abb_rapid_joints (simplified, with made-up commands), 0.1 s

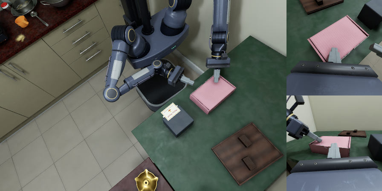R joints 52 95 48 132 -36 -66 97, 476 -41 76, 91 40 -2, 40 -91 0, 0. L joints -11 39 -7 113 120 10 26, 539 75 66, 53 -41 -74, -61 -79 0, 0. Torso joints 530. Base. Camera 794 -393 931, -44 10 -89, 54 82 -18
T_ROB_R: MoveAbsJ [52.0,94.6,48.2,131.5,-36.1,-65.8,96.6], v10, fine, tool0;
T_ROB_R: g_MoveTo 0.0;
T_ROB_L: MoveAbsJ [-11.3,39.0,-7.5,112.8,119.7,9.9,25.6], v10, fine, tool0;
T_ROB_L: g_MoveTo 0.0;
Set_torso [530.1];
Set_base [0.0,0.0,0.0];

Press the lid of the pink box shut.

T_ROB_R: MoveAbsJ [51.9,94.6,48.2,131.5,-36.0,-65.7,96.6], v10, fine, tool0;
T_ROB_L: MoveAbsJ [-12.0,39.8,-8.7,112.9,120.6,10.9,24.9], v50, fine, tool0;
Set_base [0.1,-0.1,0.0];
